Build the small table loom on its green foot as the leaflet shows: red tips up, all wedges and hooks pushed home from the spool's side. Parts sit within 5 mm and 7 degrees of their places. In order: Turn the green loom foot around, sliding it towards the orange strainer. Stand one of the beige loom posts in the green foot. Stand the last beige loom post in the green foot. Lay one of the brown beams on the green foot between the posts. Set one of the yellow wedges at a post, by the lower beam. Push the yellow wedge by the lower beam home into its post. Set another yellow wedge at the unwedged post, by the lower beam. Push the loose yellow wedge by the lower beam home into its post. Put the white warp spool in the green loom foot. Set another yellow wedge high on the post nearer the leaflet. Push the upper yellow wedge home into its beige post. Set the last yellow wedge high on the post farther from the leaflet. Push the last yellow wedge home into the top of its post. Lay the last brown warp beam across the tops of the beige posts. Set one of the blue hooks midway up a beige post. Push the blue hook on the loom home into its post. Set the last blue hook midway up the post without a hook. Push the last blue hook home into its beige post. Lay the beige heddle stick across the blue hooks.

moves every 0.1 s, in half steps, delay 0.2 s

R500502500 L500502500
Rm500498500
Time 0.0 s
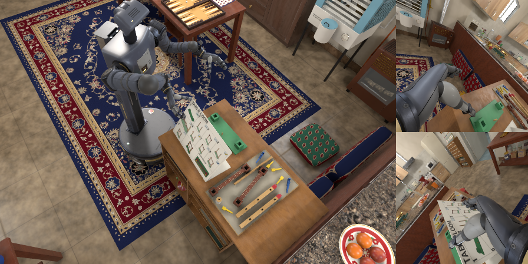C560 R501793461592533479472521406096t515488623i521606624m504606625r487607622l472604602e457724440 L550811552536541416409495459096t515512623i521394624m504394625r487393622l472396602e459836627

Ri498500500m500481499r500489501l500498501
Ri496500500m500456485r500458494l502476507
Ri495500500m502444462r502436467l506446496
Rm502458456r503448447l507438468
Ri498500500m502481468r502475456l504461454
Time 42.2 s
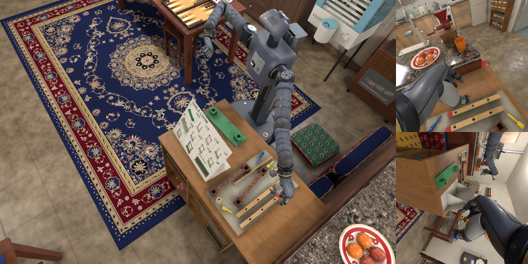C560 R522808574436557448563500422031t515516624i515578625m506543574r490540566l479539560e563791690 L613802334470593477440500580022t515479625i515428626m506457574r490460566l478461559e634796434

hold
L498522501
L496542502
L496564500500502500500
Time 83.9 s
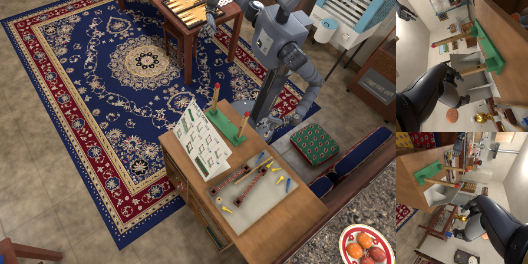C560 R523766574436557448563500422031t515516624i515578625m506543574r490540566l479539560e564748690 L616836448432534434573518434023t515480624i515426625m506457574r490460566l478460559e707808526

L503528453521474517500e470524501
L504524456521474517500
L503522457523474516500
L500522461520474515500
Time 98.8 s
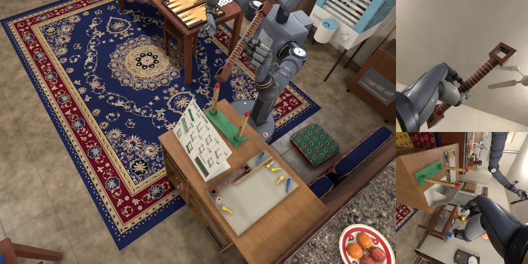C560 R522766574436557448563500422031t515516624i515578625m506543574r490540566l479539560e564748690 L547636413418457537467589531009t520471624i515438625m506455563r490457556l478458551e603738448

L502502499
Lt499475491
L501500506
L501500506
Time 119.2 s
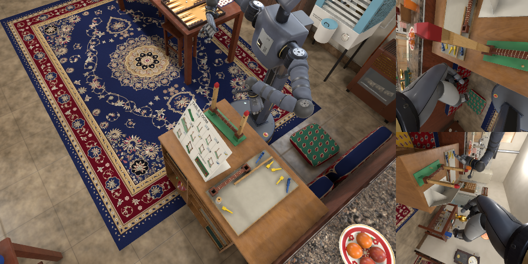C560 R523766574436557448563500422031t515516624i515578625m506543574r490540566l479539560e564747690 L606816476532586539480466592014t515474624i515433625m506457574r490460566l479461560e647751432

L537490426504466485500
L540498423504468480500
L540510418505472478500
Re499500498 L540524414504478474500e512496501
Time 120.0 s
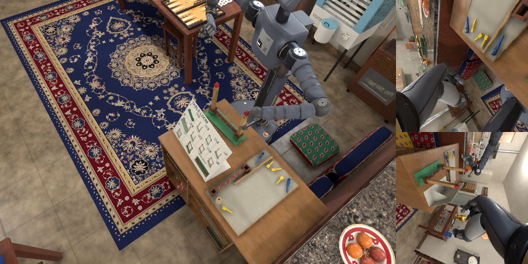C560 R523765574436557448563500422031t515516624i515578625m506543574r490540566l479539560e564747690 L623816443534574559434474570014t515474624i515433625m506457574r490460566l479461560e666749434

L513572422491512480500e441514496
L509574423491510484500
L507576422491508489500
L507578427492504493500
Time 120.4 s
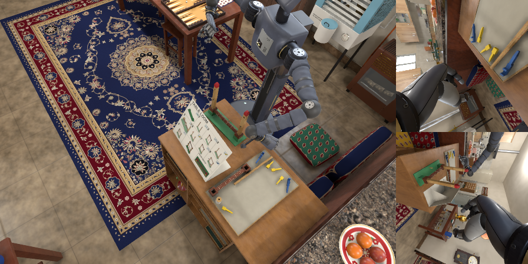C560 R522766574436557448563500422031t515516624i515578625m506543574r490540566l479539560e564748690 L628830425550568554433490574014t515474624i515433625m506457574r490460566l479461560e653752432

L505580434493498494500
L503574448495496498500
L499564468496498500500
L498552481
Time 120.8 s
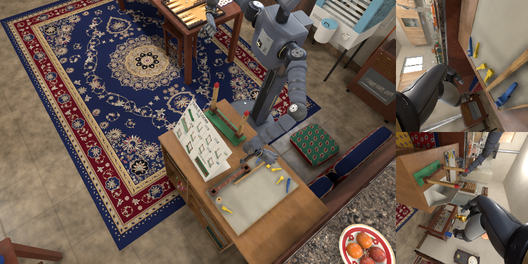C560 R523765574436557448563500422031t515516624i515578625m506543574r490540566l479539560e564748690 L630846408555566551433499575014t515474624i515433625m506457574r490460566l479461560e639761434

L498540490
L498528496
L497514499500500500500
hold
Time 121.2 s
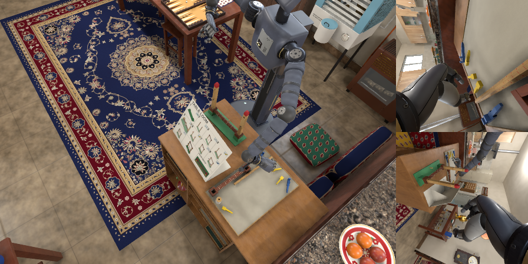C560 R522766574436557448563500422031t515516624i515578625m506543574r490540566l479539560e564748690 L630858403555567550432500574014t515474624i515433625m506457574r490460566l479461560e631771437

hold
hold
hold
L499518498
L498536496
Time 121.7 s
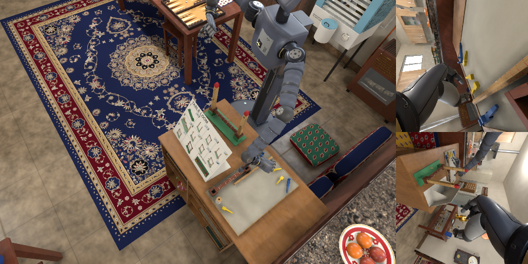C560 R523766574436557448563500422031t515516624i515578625m506543574r490540566l479539560e564748690 L630859403555567550432500574014t515474624i515433625m506457574r490460566l479461560e630773438

L499542498
L499538498
L500528500
L500516500
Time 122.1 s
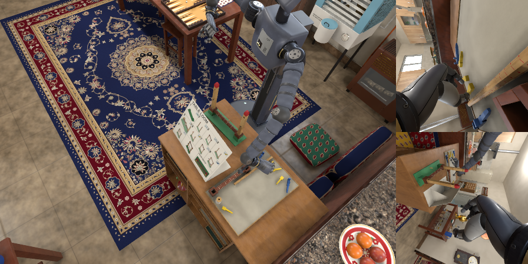C560 R523766574436557448563500422031t515516624i515578625m506543574r490540566l479539560e564748690 L630865403555567551432500574014t515474624i515433625m506457574r490460566l479461560e627779441

L499508498
hold
hold
hold
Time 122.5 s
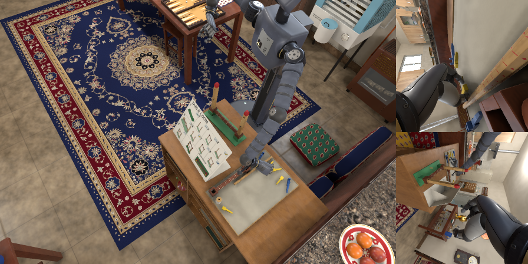C560 R523766574436557448563500422031t515516624i515578625m506543574r490540566l479539560e564748690 L630868403555567551432500574014t515474624i515433625m506457574r490460566l479461560e625783444

hold
L499504498
L498506496t500501500i499499500
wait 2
Lt501500500
hold
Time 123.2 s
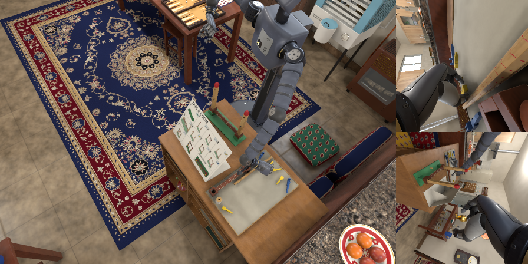C560 R523766574436557448563500422031t515516624i515578625m506543574r490540566l479539560e564748690 L630868403555567550432500574015t514474624i515432625m506457574r490460566l479461560e624783444

Lt501495500i500504500
hold
Lt501495500i501505500
Lt501495500i501506500
Li501506500
Lt501496500i501507500
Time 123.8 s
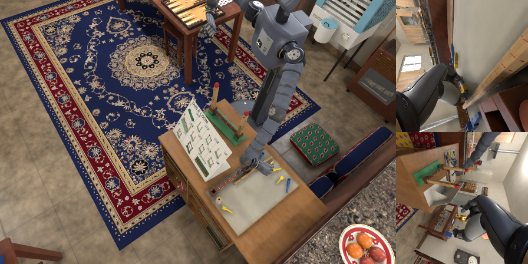C560 R523766574436557448563500422031t515516624i515578625m506543574r490540566l479539560e564748690 L630868402555567550432500574010t514470624i515434626m506457574r490460566l479461560e624783444

Lt500495500i501508499
Lt501497499i501506498
L500506500t501493498i502510497m500500498r500500498l500500499
Lt502488496i503514495m500500497r500500497l501500497
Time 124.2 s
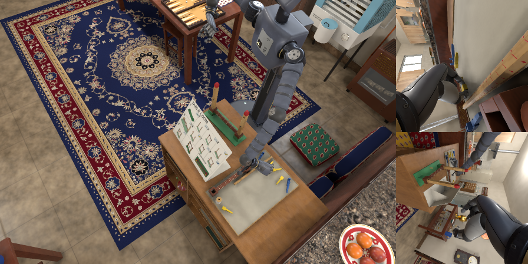C560 R523766574436557448563500422031t515516624i515578625m506543574r490540566l479539560e564748690 L630868402555567550432500574006t515467625i515437627m506457574r490460566l479461560e624783444

Lt502487495i503514495
Lt501487496i502515495m500500497r500500497
L497502499m500500497r500500497l501500498
L497496499m500500497l500500498
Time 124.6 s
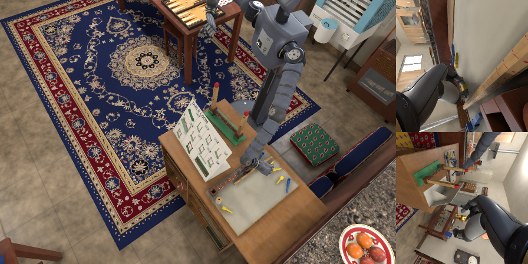C560 R523766574436557448563500422031t515516624i515578625m506543574r490540566l479539560e564748690 L630868402555567550432501574004t515466624i516438626m506456572r490460564l479461557e624783444

L500482500t501491497i501510497m500500497r500500497l500500498
L502466499t501494499i501506499m500500497r500500497l500500498
L500452500t501493498m500500497r500499498l500499498
L500446500i501507498m500499498
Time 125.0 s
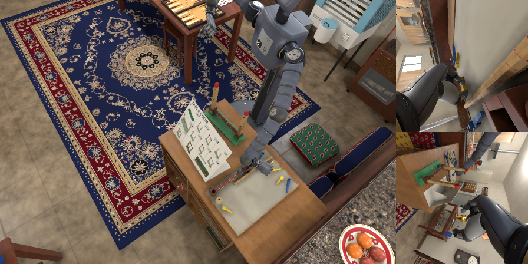C560 R522766574436557448563500422031t515516624i515578625m506543574r490540566l479539560e564748690 L630866402555567550432500574004t514467624i515439626m507456568r490460561l479461555e626780442

L500458500500500500500r499498499
L499482498
L499498498
hold
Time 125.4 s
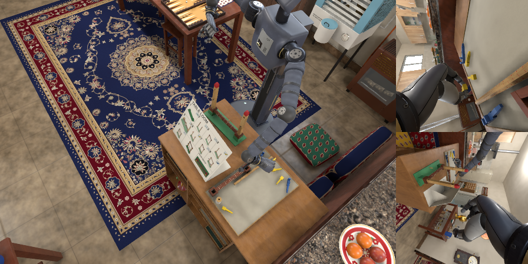C560 R523766574436557448563500422031t515516624i515578625m506543574r490540566l479539560e564748690 L630856402555567550433500574005t515467624i515439626m507455565r490459559l479460553e632770437

hold
hold
hold
hold
L500502500 B500500505
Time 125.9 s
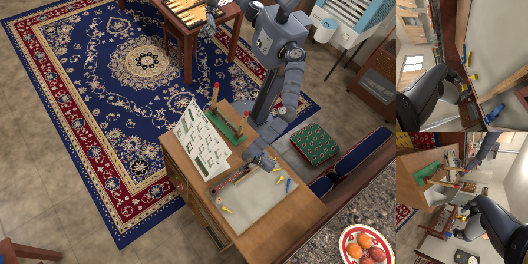C560 R523766574436557448563500422031t515516624i515578625m506543574r490540566l479539560e564748690 L630855402555567550432500574005t515467624i515439626m507455565r490458558l479460553e632770437

B500500518
L504502498 B500500536
B500500552
R502502495 B500500559
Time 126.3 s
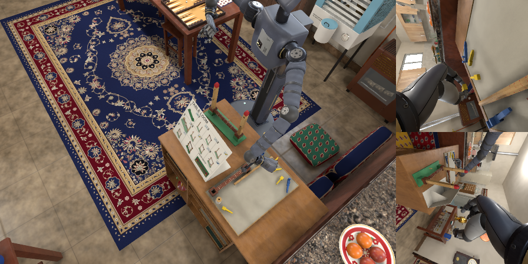C560 R522766570438557446566500425031t515516624i515578625m506543574r490540566l479539560e561748688 L636855402553567552430500571005t515467624i515439626m507455565r490458558l479460553e635770437

R502502495 L502504499 B500500559
B500500551
B500500538
B500500520
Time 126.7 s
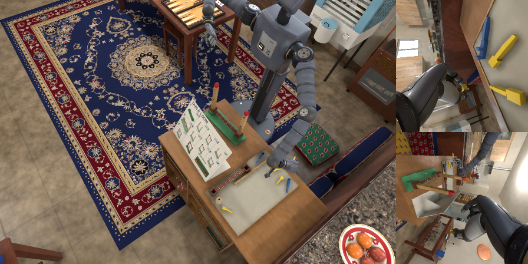C560 R525766548449557436578500437031t515516624i515578625m506543574r490540566l479539560e543748672 L667855403543567561418500558005t515467624i515439626m507455565r490458558l479460553e659770437

R498502505 L496502500
hold
hold
L500502500
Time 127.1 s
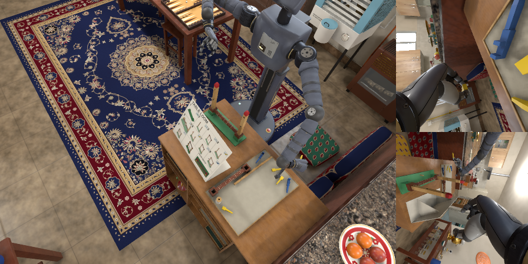C560 R527766542452557433581500442031t515516624i515578625m506543574r490540566l479539560e535748664 L675855405540567563415500553005t515467624i515439626m507455565r490458558l479460553e669770439

Le499488498
hold
hold
hold
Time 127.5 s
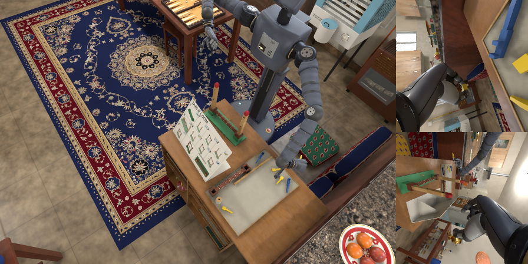C560 R527765543452557433581500442031t515516624i515578625m506543574r490540566l479539560e536748665 L675855405540567563416500554005t515467624i515439626m507455565r490458558l479460553e668770439

R489512494504508489500 L501486493
R475522489508518479500 L504470485500502500500
R469526485509524476500 L503472481501514502500t502493498m500501501
R467524484508524474500 L502480484501528502500
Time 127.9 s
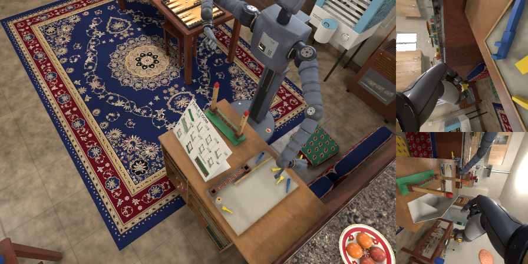C560 R525767542453561437578497438031t515516624i515578625m506543574r490540566l479539560e535748664 L675852404540567563416500554005t515467624i515439626m507455565r490458558l479460553e668769438

R467522484507524473500 L500486489501534502500
R467522484507526473500 L498492495502536504500
R467522484506526475500 L498494496502538505500
R468520482504526474500 L497496499502536505500
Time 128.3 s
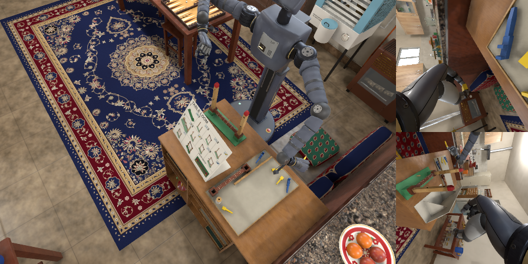C560 R518773539456574450564486424031t515516624i515578625m506543574r490540566l479539560e530747659 L676848401551567554429498570005t516468624i515439626m507456566r490458558l479460553e673763438

R471520480503526472500 L496496500503536507500
R471520480503524472500 L495496502503536507500
R474520481501524473500 L494496507504536509500e551490510
R478522481501526473500e487494480 L493496510504536509500e560494517
